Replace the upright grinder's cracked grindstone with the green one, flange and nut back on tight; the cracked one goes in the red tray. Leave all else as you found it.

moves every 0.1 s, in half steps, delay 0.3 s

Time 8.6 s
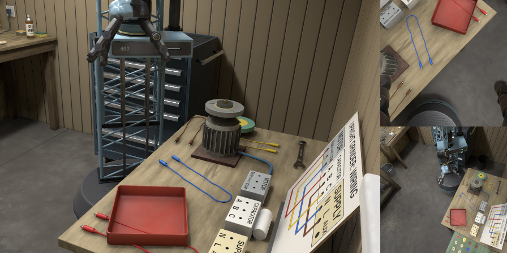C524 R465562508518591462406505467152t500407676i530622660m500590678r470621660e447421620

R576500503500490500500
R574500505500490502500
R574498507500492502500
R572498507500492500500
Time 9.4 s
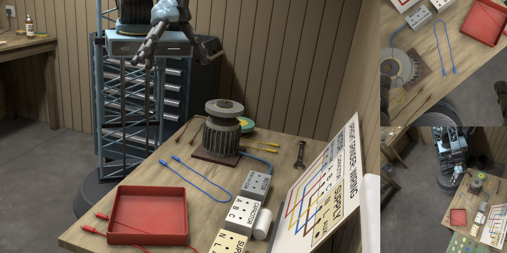C524 R496563509521592466411503455152t500407676i530622660m500590678r470621660e455422615

R560500512500492500500
R558500512500494500500
R556500514500494500500
R552498514498494500500
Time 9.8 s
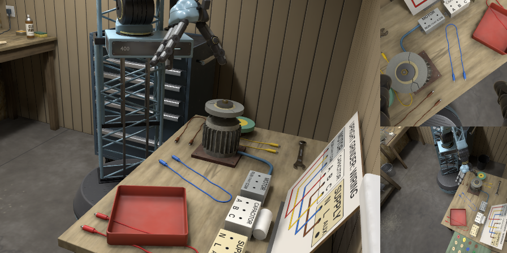C524 R509563511521591466413502450152t500407676i530622660m500590678r470621660e459423615

R548498514498494500500
R544498514498494500500
R540500512
R536500512500496500500
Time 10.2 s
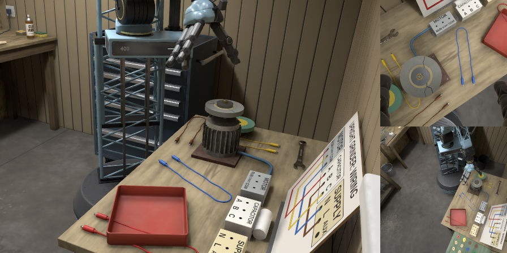C524 R520563514522591466415501447152t500407676i530622660m500590678r470621660e463423614

R532500512500496500500
R530500510
R526498508498498500500
R522498508498496500500
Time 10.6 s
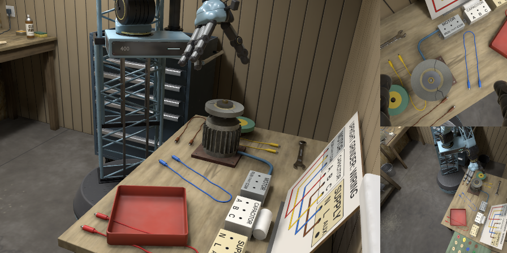C524 R529563516523591466417500444152t500407676i530622660m500590678r470621660e466424615

R518498508
R514500506
R510500504
R506500502
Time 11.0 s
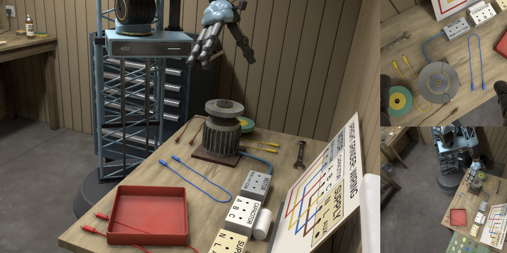C524 R534562518523591466418500442152t500407676i530622660m500590678r470621660e468424615

hold
hold
R500508502504512498500t500501500i500503497m500499500r500503497
R500516502508524498500t500505500m500495500
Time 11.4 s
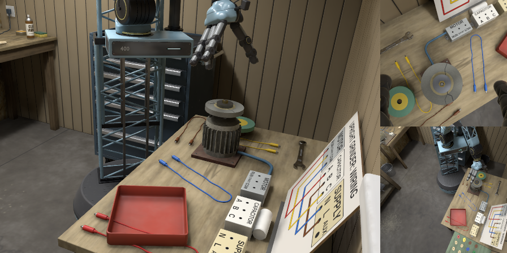C524 R536562519524591466418500442152t500407676i530622660m500590678r470621660e469424615

R500522502510530498500t500508500m500492500
R500522500510530500500t500510500m500490500
R498520500508532500500t500510499m500490499
R500520502508532500500t500509499m500490499
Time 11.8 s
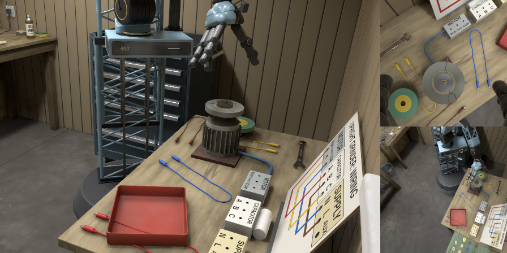C524 R536564519521592467413502451152t500411676i530621660m500587679r470621661e471425615

R502520502508530498500t500508500m500490500
R500520500510530498500t500506500m500490500
R500520500510530498500t500506500m500489500e522510486
R500522500510532500500t500507500m500488500
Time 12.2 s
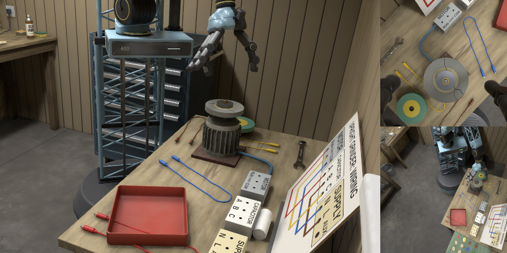C524 R535569520515594469404506472127t500422676i530621661m500573678r470620661e477426614

R500522502510530500500t500508500m500488500
R500520502510530498500t500508499m500488500
R498520502510530498500t500508500m500489500
R498520500508532498500t500509500m500489496
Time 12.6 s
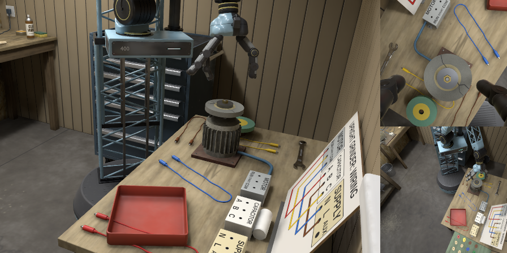C524 R535573520509596473401508494107t500430676i530621661m500560678r470620661e482429611

R500522500508530500500t500509500m500488491
R500522500510530500500t500510500m500488486
R500520500510530498500t500510500m500490486
R500520500510530498500t500509499m500490491
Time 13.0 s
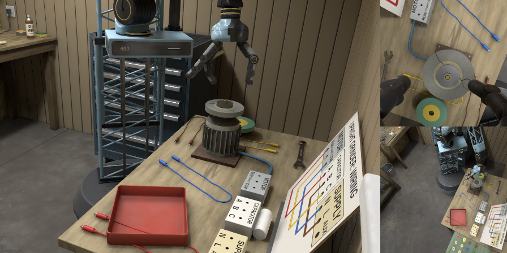C524 R535577520505597478402509516084t500438676i530621661m500546676r470620661e487431609

R500520500510530498500t500510495m500490496
R500522502510530500500t500511490m500490499
R498522500510530500500t500511485m500494499
R500520500510532498500t500510486m500496500
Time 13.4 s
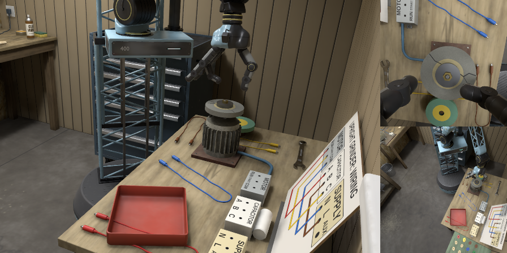C524 R535581520502599484408508537059t500449676i530621661m500532661r470620661e492434607

R498520500510532498500t500510491
R498522500510530498500t500508496m500499500
R498522502508530498500t500507499
R498520500508530498500t500505501
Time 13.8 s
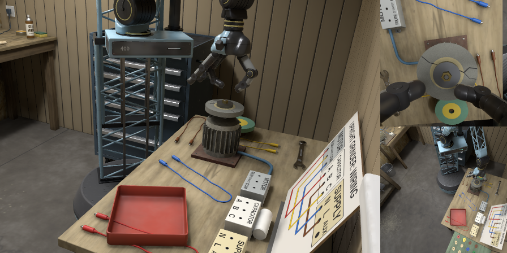C524 R535586520500600491418506557037t500464660i530621661m500524660r470620661e497437603

R498518500508528500500t500503500
R498516500508524500500t500504499i500503497m500496498r500503497
R500510500t500501500i500504496m500500499r500504496
R500502500502504498500m500499500
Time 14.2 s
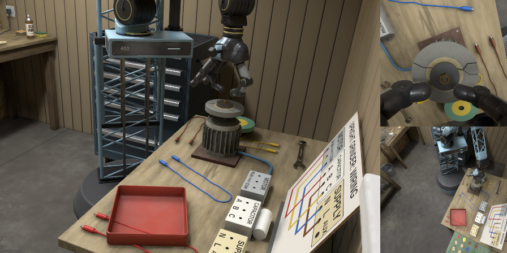C524 R535590521500600497432503574029t500471658i530621661m500523660r470620661e501440600

Rt500501501m500502501
R500500500t500501500
hold
R500502500
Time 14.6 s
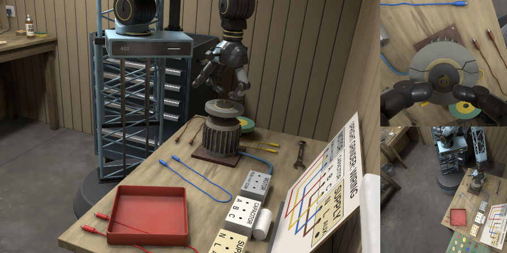C524 R535592521500600500439500579026t500473658i530620661m500522659r470620661e503442598

R498506500
R498512500e512506500
R500514500e518508502
R500512502e518508504
R498510500e516508504
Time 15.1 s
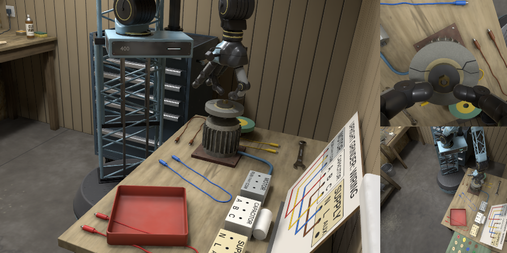C524 R535593521501600500439500579026t500474658i530620661m500523660r470620661e503442598

R498512500
R500514500
R500512500
R498512500
